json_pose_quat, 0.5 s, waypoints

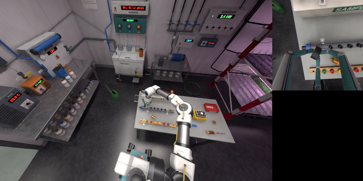R 593 56 108, 0 1 -100, -43 -90 -1, 18, tips 0 -22 199, 9 7 197, -10 8 197. Base. Camera 49 17 1118, 58 18 -80, 30 -96 0
{"arm": {"position": [0.593, 0.056, 0.108], "rotation": [0.006, -0.975, 0.221, -0.001], "gripper": 0.018, "thumb": [0.000, -0.022, 0.199], "index": [0.009, 0.007, 0.197], "middle": [-0.010, 0.008, 0.197]}, "base": [0.000, 0.000, 0.000]}

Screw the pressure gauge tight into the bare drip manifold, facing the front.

{"arm": {"position": [0.592, 0.063, 0.106], "rotation": [0.003, -0.674, 0.738, -0.005], "gripper": 0.003, "thumb": [0.000, 0.000, 0.192], "index": [0.009, -0.006, 0.194], "middle": [-0.009, -0.006, 0.195]}}
